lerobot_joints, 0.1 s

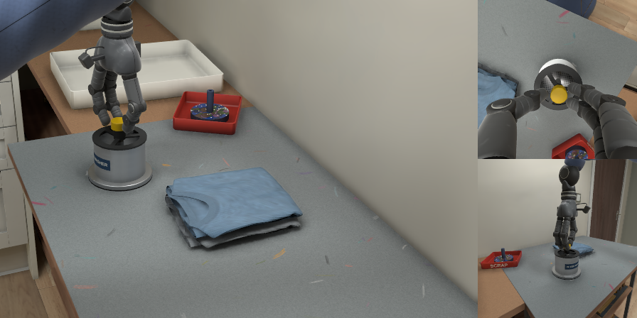R joints 129 32 -120 119 -67 25 89, 654 -134 132, 0 0 -100, 10 100 0, 35, tips 0 -29 177, 15 28 178, -15 28 178. Torso joints 514. Camera -199 -1181 776, 67 57 -48, 67 -74 5
{"j1.pos": 129.4, "j2.pos": 31.9, "j3.pos": -120.4, "j4.pos": 119.3, "j5.pos": -67.3, "j6.pos": 24.9, "j7.pos": 89.0, "grip.pos": 23, "thumb_x.pos": 0.0, "thumb_y.pos": -29.2, "thumb_z.pos": 176.6, "index_x.pos": 15.2, "index_y.pos": 28.1, "index_z.pos": 178.2, "middle_x.pos": -15.2, "middle_y.pos": 28.3, "middle_z.pos": 178.2, "t1.pos": 514.3}

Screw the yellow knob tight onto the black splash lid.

{"j1.pos": 130.6, "j2.pos": 31.3, "j3.pos": -122.1, "j4.pos": 119.4, "j5.pos": -65.6, "j6.pos": 25.1, "j7.pos": 64.9, "grip.pos": 23, "thumb_x.pos": 0.0, "thumb_y.pos": -29.6, "thumb_z.pos": 176.7, "index_x.pos": 15.2, "index_y.pos": 28.4, "index_z.pos": 178.4, "middle_x.pos": -15.2, "middle_y.pos": 27.8, "middle_z.pos": 177.8, "t1.pos": 514.8}
